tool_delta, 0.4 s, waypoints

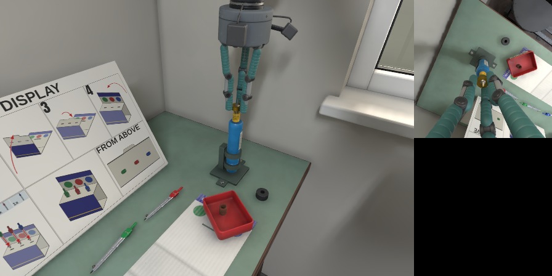R 74 271 539, 0 100 0, 65 0 -76, 22. Base. Camera 1258, 1 56 83, 100 -2 0

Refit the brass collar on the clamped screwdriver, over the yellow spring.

R501499502500500479491 B500500500
